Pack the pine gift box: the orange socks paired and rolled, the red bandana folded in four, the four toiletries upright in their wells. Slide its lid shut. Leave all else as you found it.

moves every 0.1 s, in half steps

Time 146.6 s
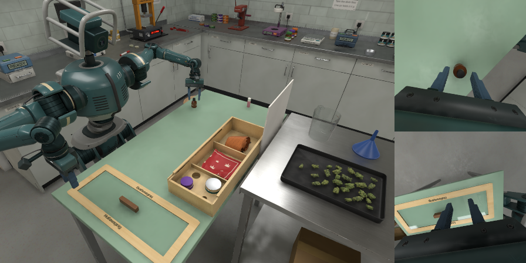C536 R392650385500600500419500558037e319611382 L494677579498597474400500508046e426614622

L500500500500500500463
hold
hold
hold
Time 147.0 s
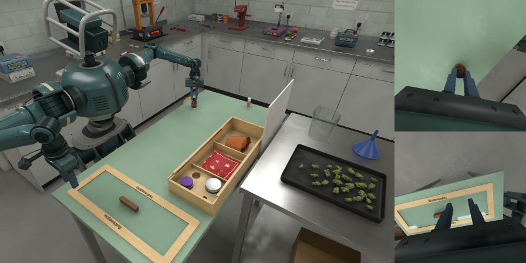C536 R392650385500600500419500558037e319611382 L494677579497597474400500508017e426614622

hold
hold
hold
L500482500e496506501
L500460498
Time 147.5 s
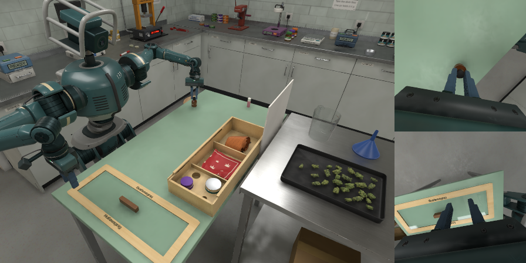C536 R392650385500600500419500558037e319611382 L494674579498597474400500508017e426615622

L500438492
L500424482
L499420455e527498494
L500426429e543502493
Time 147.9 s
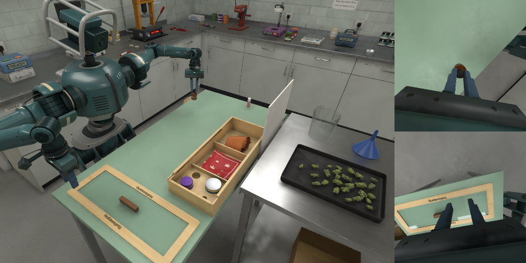C536 R392649385500600500419500558037e319611382 L494658572498597474400500508017e428614622

L499444408e561500487
L501466396500500500500
L500486390
L499496388
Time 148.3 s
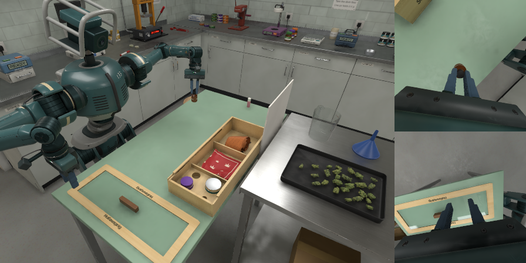C536 R392650385500600500419500558037e319611382 L494651549498597475400500508017e444613618

L499500388
L499500388
L499500388
L499500388
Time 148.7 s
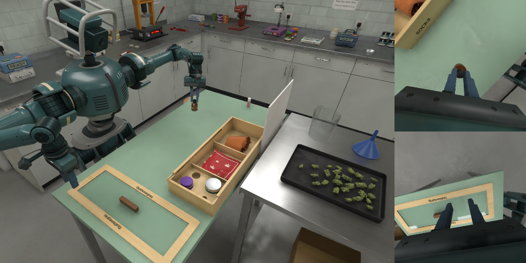C536 R392650385500600499419500558037e319611382 L495651525497597475400500508017e465613608

L500500390
L499500388
Re500500502 L499500388e576500405
L499500388
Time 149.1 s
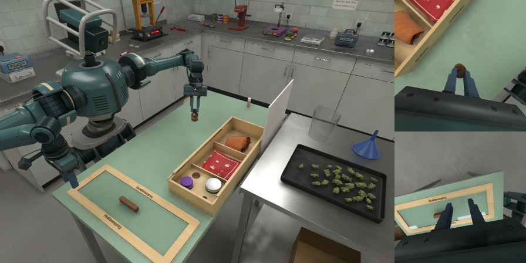C536 R392650385500600499419500558037e319611382 L495651500497597474400499508017e484614589

L501500387500500498500
L499500388
L500500390
L502500389
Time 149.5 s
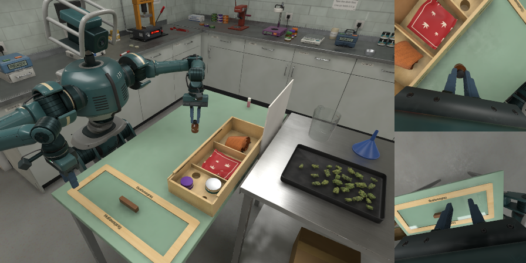C536 R392650385500600499419500558037e319611382 L496652475497597475400499508017e495614566

L501500387
L501500387e509492394
L501500387e500488392
L502500389
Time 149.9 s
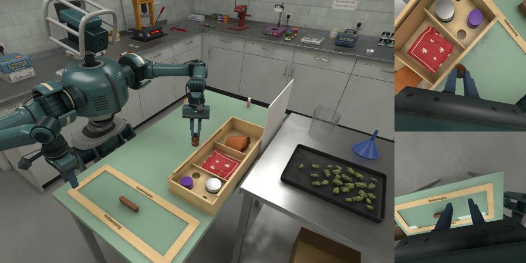C536 R392650385500600499419500558037e319611382 L496652451497597475400499508017e498613541

L502502391
L503504393
L501516408
L503532426
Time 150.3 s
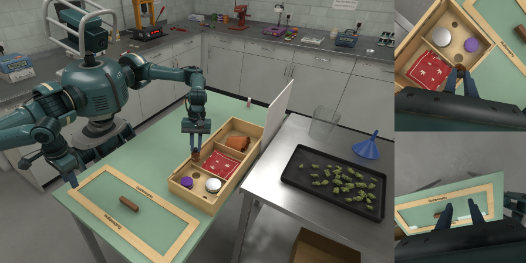C536 R392650385500600500419500558037e319611382 L496654429497597475400499508017e494613519

L504546450
L505552473
L504546491
L502536500
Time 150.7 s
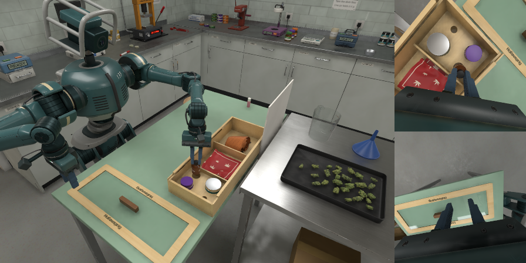C536 R392650385500600500419500558037e319611382 L497664423497597474400500508017e491617512

L500522502
hold
hold
hold
L502504502
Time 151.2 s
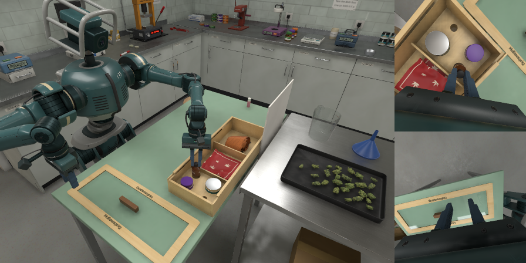C536 R392650385500600500419500558037e319611382 L497666424498597474400500508017e491619512

L503508504
L503512504
L500514500
L500520500
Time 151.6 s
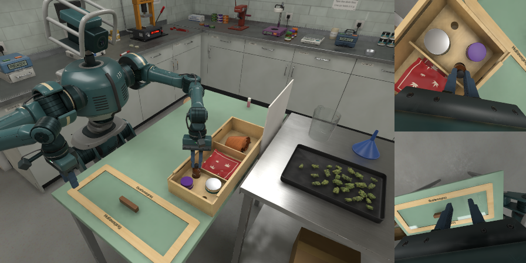C536 R392650385500600500419500558037e319611382 L497669424498597474400500508017e491620513

L500524500
L500526500
L500522500
L500516500
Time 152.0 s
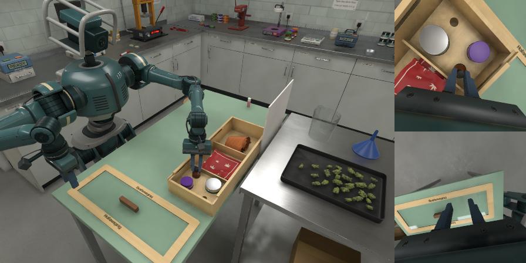C536 R392650385500600500419500558037e319611382 L497674424498597474400500508017e491622513

L500510500
L500506500
hold
hold
L500504502500502500510
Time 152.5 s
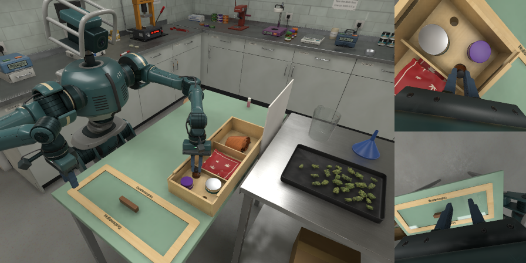C536 R392649385500600500419501558037e319611382 L497675424498597474400500508017e491623513

L500504502500502500508
L500502500
hold
L500490500
